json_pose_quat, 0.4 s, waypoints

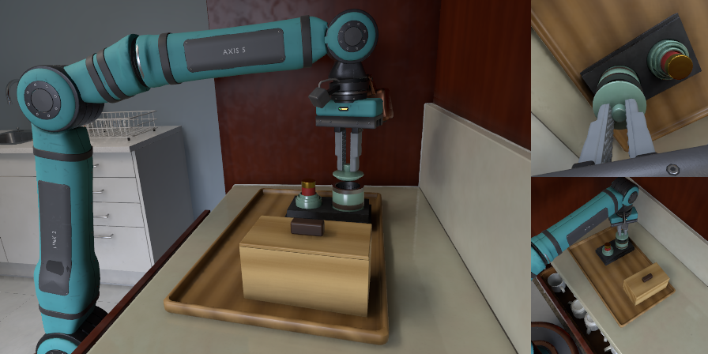R 703 111 123, 0 0 -100, -95 32 0, 15. Camera 735 -555 311, -27 91 -30, 96 27 -6
{"arm": {"position": [0.703, 0.111, 0.123], "rotation": [0.001, 0.584, -0.812, 0.002], "gripper": 0.015}}

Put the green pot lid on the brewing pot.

{"arm": {"position": [0.703, 0.111, 0.102], "gripper": 0.010}}
